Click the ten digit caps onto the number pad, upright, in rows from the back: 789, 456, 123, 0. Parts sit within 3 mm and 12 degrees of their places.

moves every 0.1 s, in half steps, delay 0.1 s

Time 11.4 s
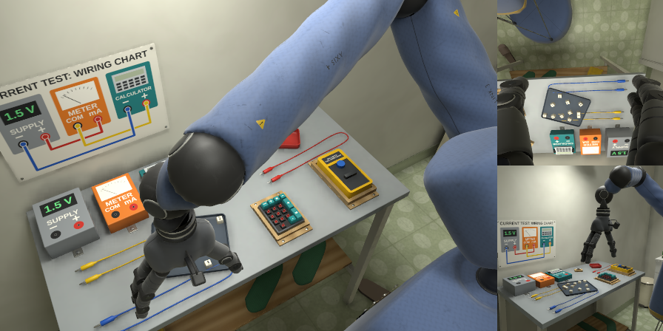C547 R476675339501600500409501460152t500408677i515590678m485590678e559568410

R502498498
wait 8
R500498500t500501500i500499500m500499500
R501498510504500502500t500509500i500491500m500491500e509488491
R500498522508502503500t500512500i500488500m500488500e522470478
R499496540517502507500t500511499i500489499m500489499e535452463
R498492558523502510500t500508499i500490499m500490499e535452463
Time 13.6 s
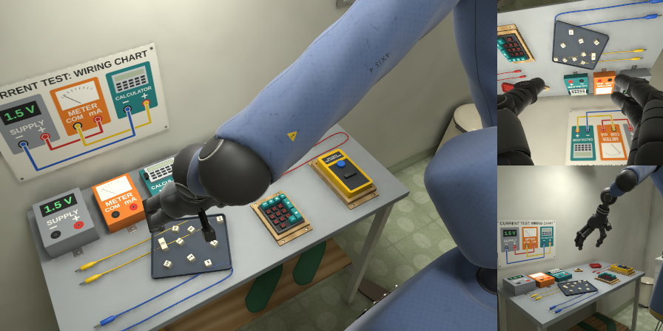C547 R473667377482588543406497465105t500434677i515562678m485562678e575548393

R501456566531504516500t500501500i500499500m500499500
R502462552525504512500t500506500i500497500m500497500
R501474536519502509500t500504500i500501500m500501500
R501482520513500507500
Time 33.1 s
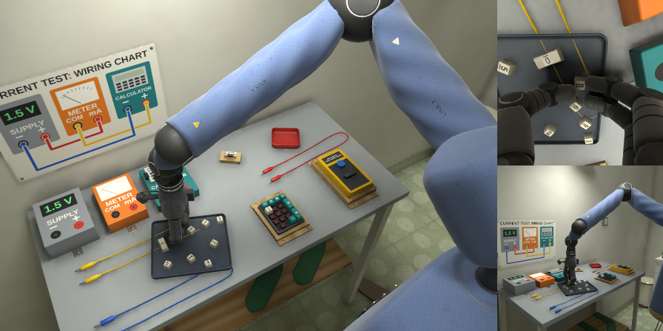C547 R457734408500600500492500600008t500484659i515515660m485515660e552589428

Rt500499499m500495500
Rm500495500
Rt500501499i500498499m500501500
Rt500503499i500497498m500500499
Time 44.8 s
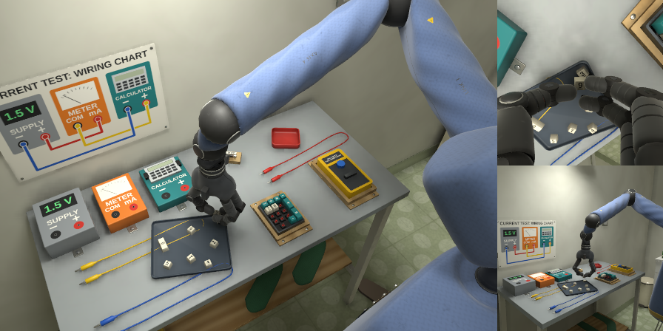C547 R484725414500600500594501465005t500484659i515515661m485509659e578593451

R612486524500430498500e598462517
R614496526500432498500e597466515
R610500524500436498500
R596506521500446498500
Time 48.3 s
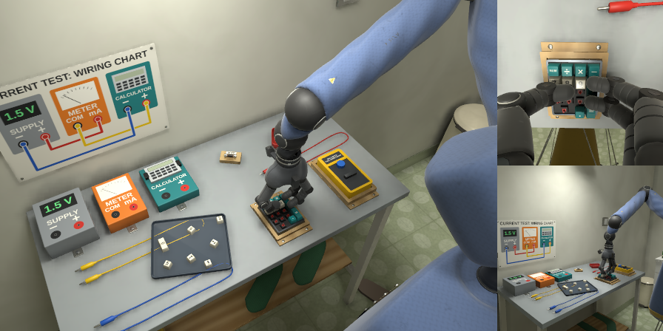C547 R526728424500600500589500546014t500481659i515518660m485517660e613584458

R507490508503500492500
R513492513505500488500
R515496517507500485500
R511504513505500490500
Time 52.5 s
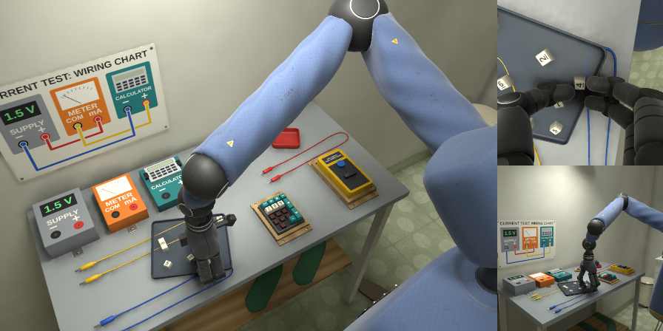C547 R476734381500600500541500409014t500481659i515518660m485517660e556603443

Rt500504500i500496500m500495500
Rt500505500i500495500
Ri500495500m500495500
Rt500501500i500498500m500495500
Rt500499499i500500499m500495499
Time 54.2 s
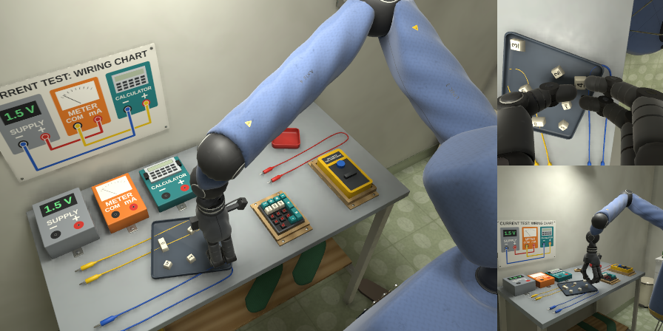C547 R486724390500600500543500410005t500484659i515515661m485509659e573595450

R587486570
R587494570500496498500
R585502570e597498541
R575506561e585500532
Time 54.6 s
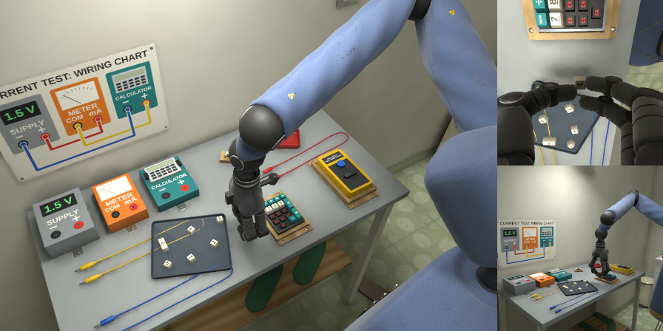C547 R505722405499600500545500411005t500484659i515515661m485509659e595594460

R560508548502498498500e568504525
R538510529e541508517
R523510518e525508512
R511506507e511506507
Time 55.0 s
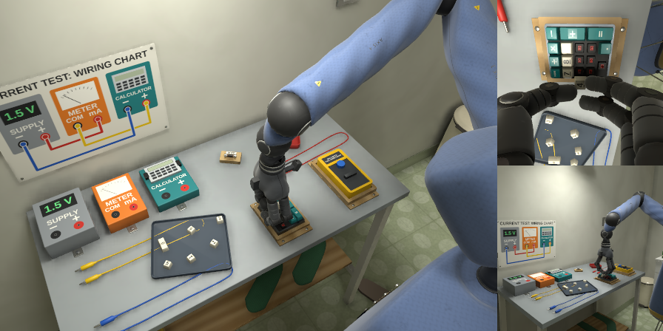C547 R516724414499600500546500411005t500484659i515515661m485509659e605594463

Re504504506
hold
hold
R498506496500498500500
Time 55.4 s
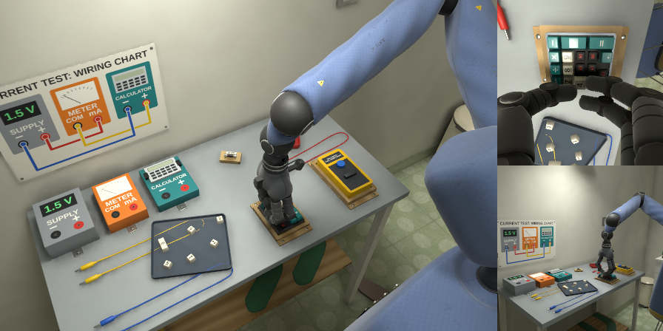C547 R517725416500600500546500411005t500484659i515515661m485509659e606595464

R496512496500496500500
R496514496
R498510496t500502499
Rt500501500i500499500
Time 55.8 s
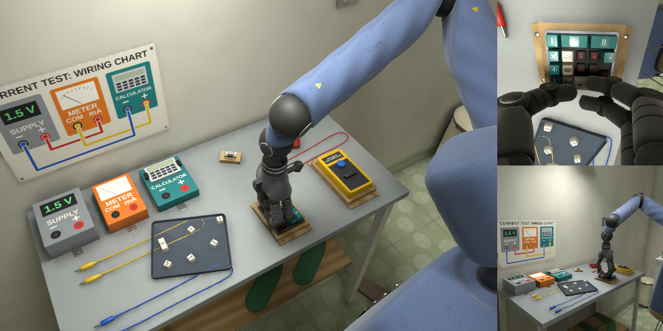C547 R517727415500600500548500412005t500484659i515515661m485509659e605596464

R500500498t500499500i500501500m500501500
Rt500498500i500502500m500503500
Rt500496500i500504500m500504500
Rt500497500i500502500m500506501
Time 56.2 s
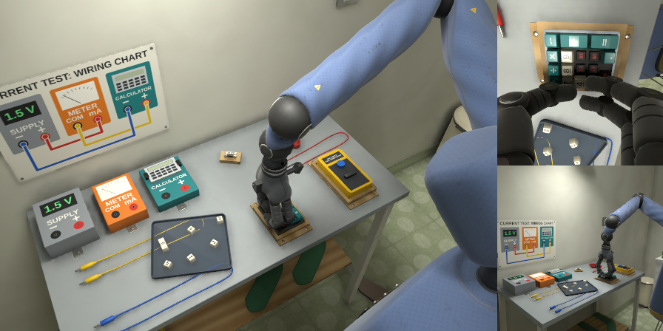C547 R517728415500600500548500412007t500484659i515516661m485510659e604597465

Rm500505501
hold
Ri500500499m500502500
hold
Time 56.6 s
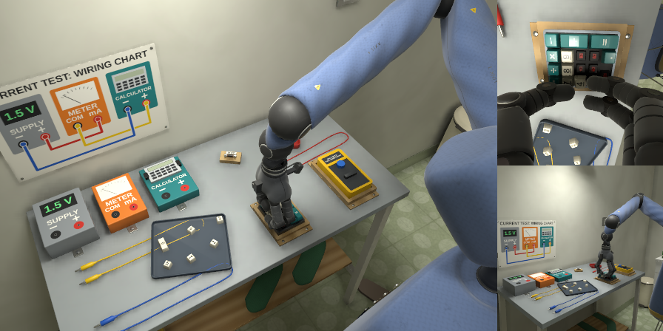C547 R517728415500600500548500412014t500481659i515518661m485516660e604597465

Rm500501500
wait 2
R504494494498500498500
R509490489494500496500
R517492485487500493500
R521498482485500491500
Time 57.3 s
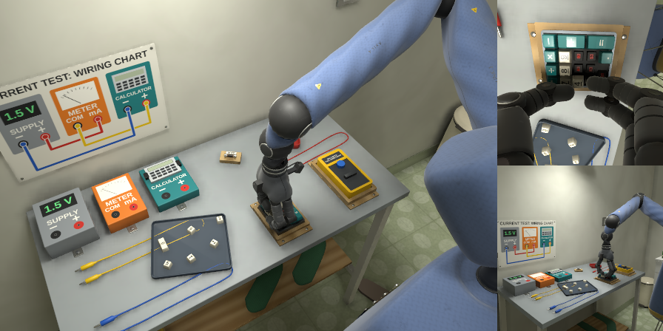C547 R518727414501600497548497412014t500481659i515518660m485517660e606597465

R515506487490500495500
R506510494
R500512496
R500514496e492506501
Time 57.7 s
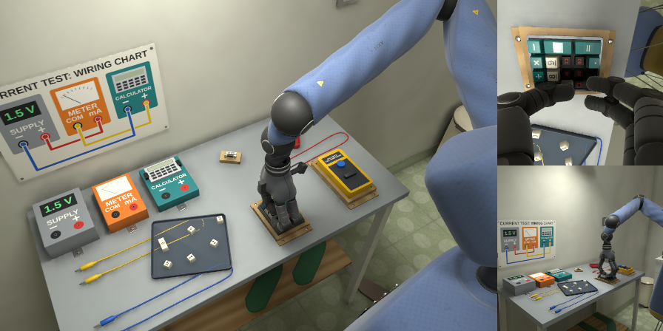C547 R521728412504599491548490413014t500481658i515518660m485517660e608600467

R500512496500500498500e494506502
Re496508502
Rt500499503
Rt500498504
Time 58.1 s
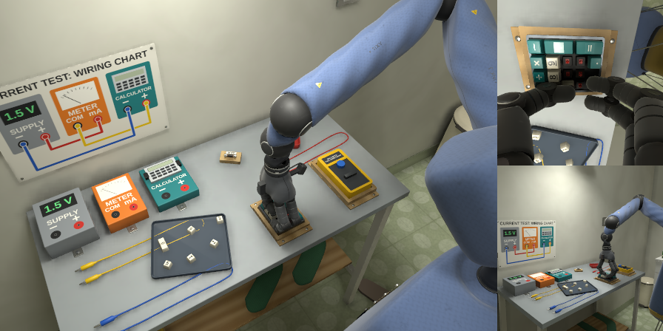C547 R521728412505600491547490412013t500482656i515518660m485517660e607599467

hold
R495498492502500500500t500498505
R485488487506502502500
R460478477508510503500t500497504
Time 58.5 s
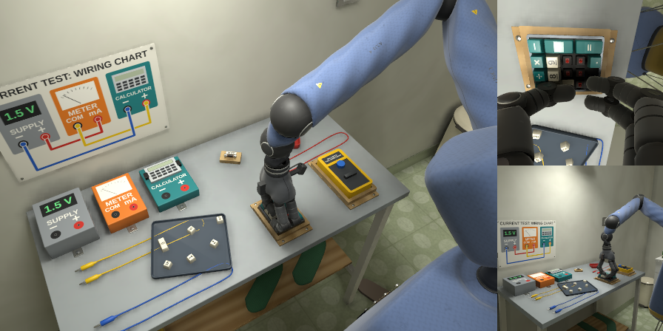C547 R520728412504600493547492412013t500482659i515518660m485517660e606599466

R438472471508518505500t500499501
R415472462508526503500t500501498e425484467
R405478457508532503500e409488459
R396484454506536502500e403500459
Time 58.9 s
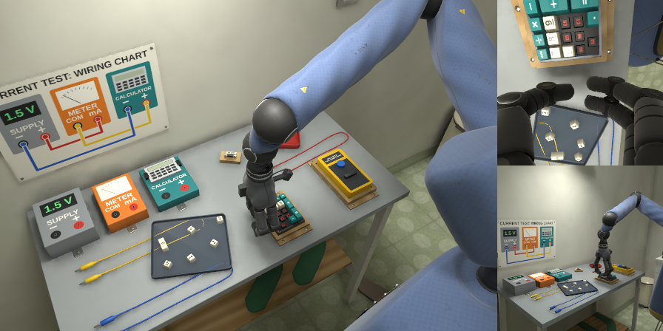C547 R506723406501600498534498406014t500481660i515518660m485517660e595595461

R396490454502538502500e407512461
R396494454500538502500e409518461
R396498456500536502500e409522459
R394502454500538502500e409526457
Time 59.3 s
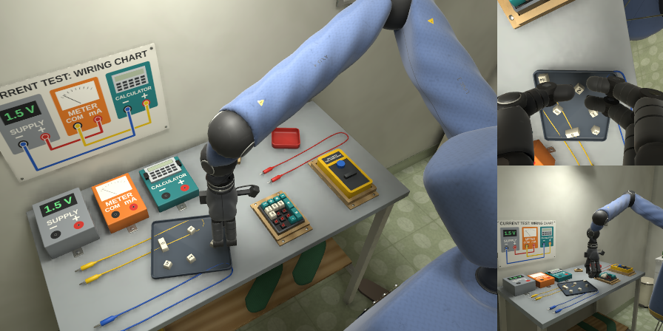C547 R485721397501600500507500400014t500481659i515518660m485517660e575596451

R396506454500538502500e410530455
R396512454500536502500e412534452
R401520457500534502500e416538452
R415528464500528502500
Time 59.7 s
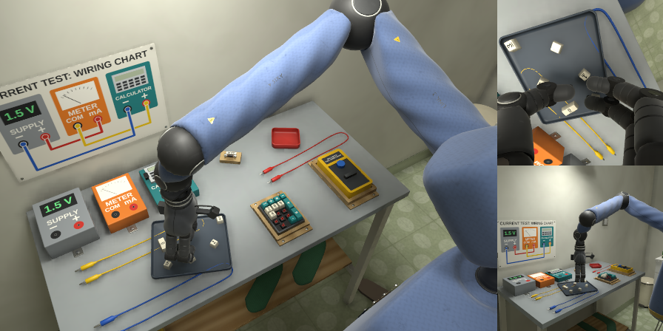C547 R463723387501600500480500402014t500481659i515518660m485517660e555601441

R436530473502522502500
R463528483502514502500
R483524491
R498512498500502504500
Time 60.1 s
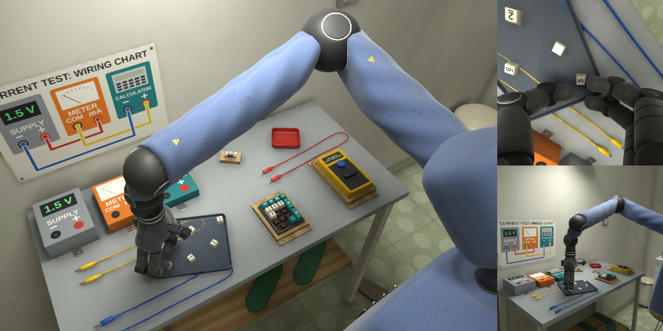C547 R451730382501600500466501406014t500481659i515518660m485517660e542609433

hold
hold
hold
hold
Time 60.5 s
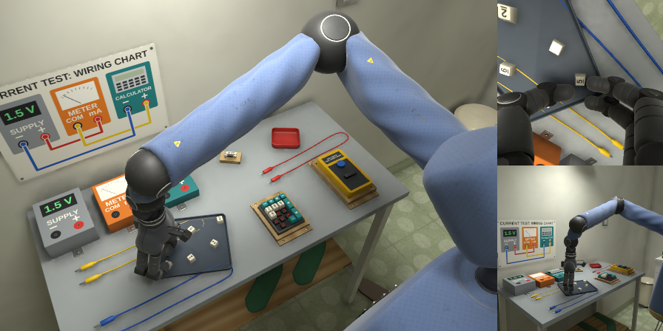C547 R451731382500600500466500406014t500481659i515518660m485517660e542610434

hold
R502500500
hold
R502498500
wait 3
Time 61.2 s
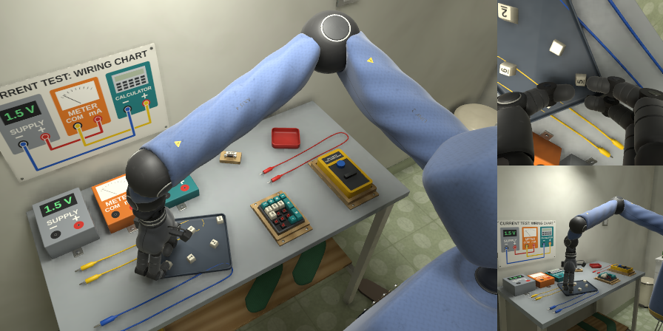C547 R451731382500600500466500406014t500481659i515518660m485517660e542610434

R502506498
R502514496
R502516496
R500512498
hold
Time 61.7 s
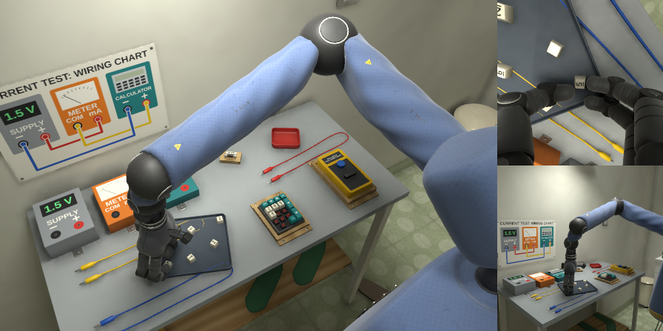C547 R451734382500600500466500406014t500481659i515518660m485517660e541612434

hold
Rt500504500i500496500m500496500
Rt500505500i500495500m500495500
Rm500495500
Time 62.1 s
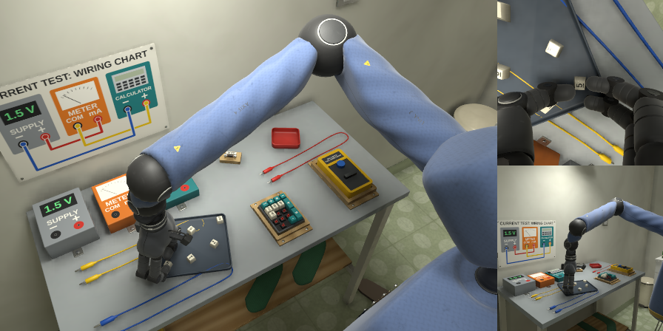C547 R451734382500600500466500406010t500483659i515516660m485516660e541613434

Rt500501500i500499500m500495500
Rt500499499m500495500
Ri500500499m500495500
Rt500502498i500498499m500500499
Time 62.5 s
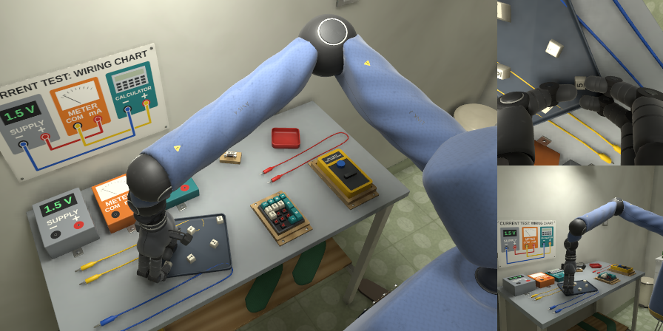C547 R451734382500600500466500406006t500484659i515515660m485510660e541612434

Rt500504499i500497499m500500499
hold
Rt500503499
hold
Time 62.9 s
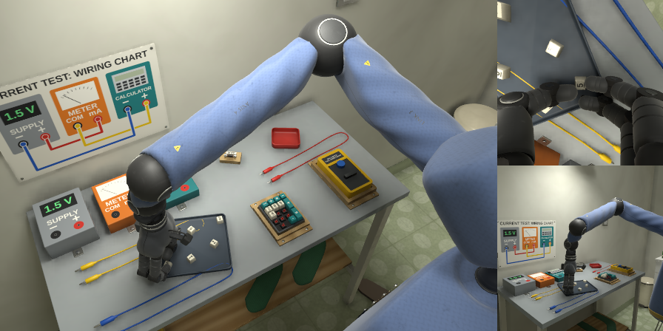C547 R451734382500600500466500406005t500485659i515515661m485509659e541612434

hold
R506486500
R512474503500496500500
R533460516500490500500
R556456526500484500500e552460528
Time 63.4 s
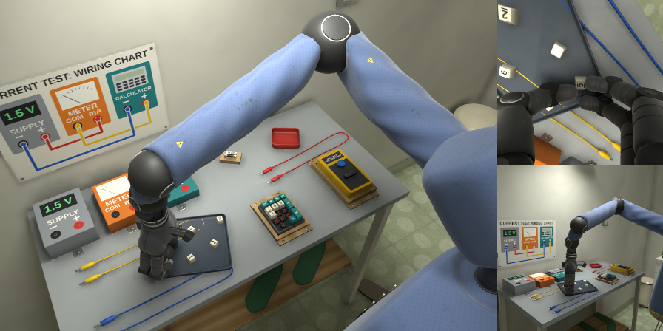C547 R452731383500600500468500405005t500485659i515515661m485509659e543611435

R579458538500474500500e573454541
R594466545500468498500e586460550
R602476551500464498500e592468555
R604482552500464498500e596472555
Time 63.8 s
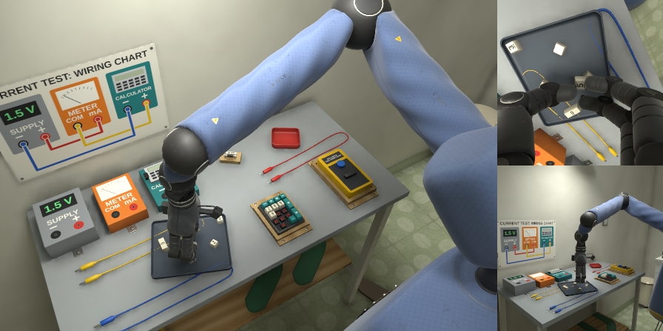C547 R469724391500600500487500401005t500485659i515515661m485509659e557602443

R606488550500462498500e598474551
R604492550500462498500e598480547
R604496550500464498500e599482543
R602498551500464498500
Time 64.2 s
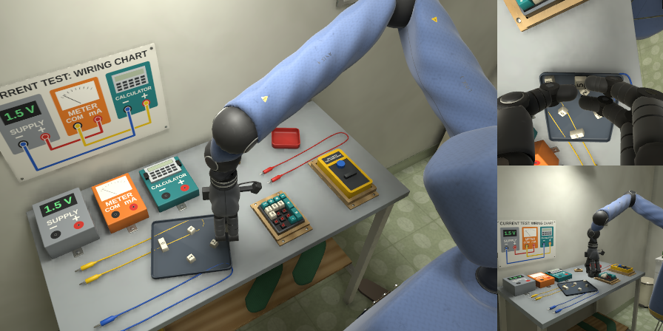C547 R491721402499600500514500401005t500485659i515515661m485509659e578596453

R602502549500464498500
R600504549500466498500
R587506542502472498500e584496526
R571506535502478498500e567496517
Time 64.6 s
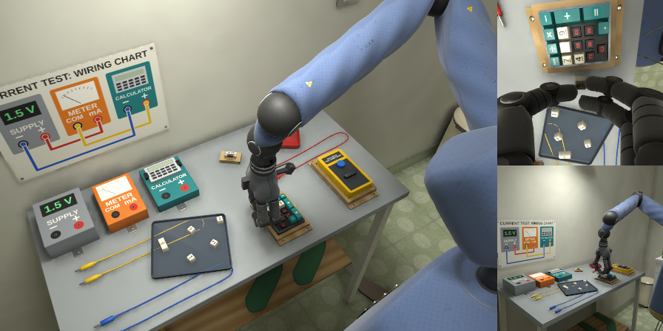C547 R512722413499600499538500408005t500485659i515515661m485509659e600594462

R546508523500486498500e545500513
R527508512500494498500e525506510
R512506503
hold
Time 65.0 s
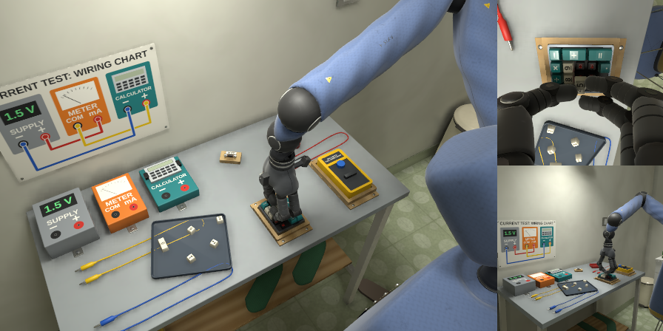C547 R521724418500600500546500411005t500485659i515515661m485509659e610594464

R500498498
hold
hold
R498506498
R496514498500498498500
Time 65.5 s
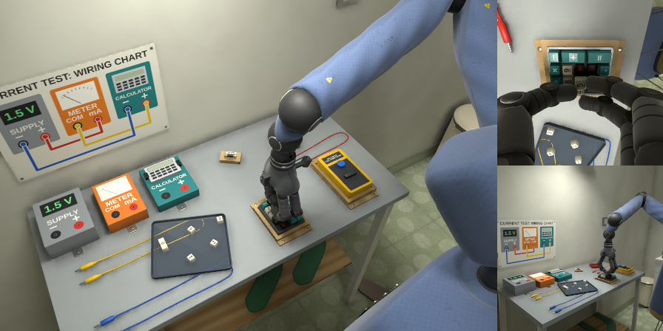C547 R522724418500600500546500411005t500485659i515515661m485509659e611594465

R496516498
R498510498t500502499
Rt500501500i500499500
Rt500499500i500501500m500501500
